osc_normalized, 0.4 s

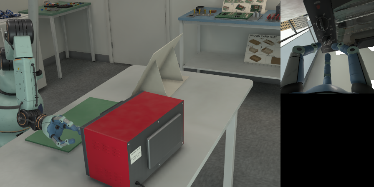R 572 -356 894, 99 -16 0, 12 72 68, 31, tips 0 -26 146, 19 12 145, -19 12 146. Base. Camera 1295 -1247 1520, -42 82 -40, 90 43 -5

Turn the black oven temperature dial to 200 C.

[-0.127, 0.019, -0.003, -0.001, 0.004, 0.009, 0.45, 0.000, 0.000, 0.000, 0.000, 0.000, 0.000, 0.000, 0.000, 0.000, 0.000, 0.000, 0.000]
